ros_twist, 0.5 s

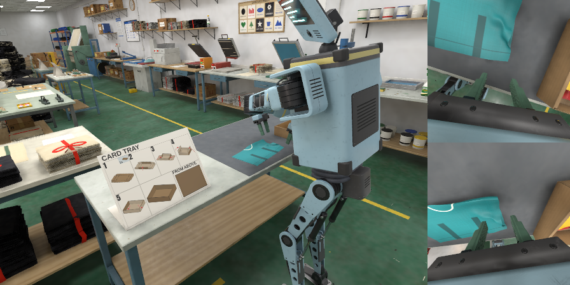R 445 -131 877, -37 -5 -93, 13 -99 0, 50. L 268 -145 868, 27 3 -96, 12 -99 1, 50. Base. Camera -525 1073 1474, 71 -58 -40, -64 -76 -5

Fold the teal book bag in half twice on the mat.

right_twist: {linear: {x: 0.000, y: 0.000, z: 0.000}, angular: {x: 0.00, y: 0.00, z: 0.00}}
right_gripper: {position: 0.050}
left_twist: {linear: {x: 0.129, y: -0.015, z: -0.059}, angular: {x: 0.08, y: 0.32, z: 0.04}}
left_gripper: {position: 0.047}
cmd_vel: {linear: {x: 0.000, y: 0.000}, angular: {z: 0.000}}
